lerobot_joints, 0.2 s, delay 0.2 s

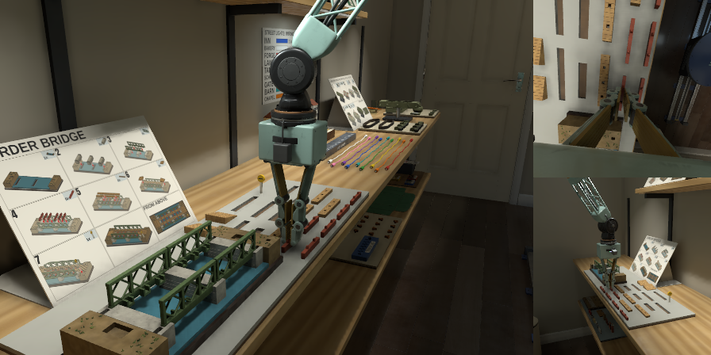R joints -16 48 97 0 35 107, 819 221 47, 0 0 -100, -100 1 0, 7. Torso joints 163. Camera 490 1019 430, 42 -86 -29, -90 -44 0
{"j1.pos": -15.6, "j2.pos": 47.8, "j3.pos": 97.1, "j4.pos": 0.0, "j5.pos": 35.0, "j6.pos": 106.5, "grip.pos": 4, "t1.pos": 163.2}

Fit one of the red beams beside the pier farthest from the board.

{"j1.pos": -17.2, "j2.pos": 44.6, "j3.pos": 94.3, "j4.pos": -0.1, "j5.pos": 41.3, "j6.pos": 104.1, "grip.pos": 0, "t1.pos": 163.3}
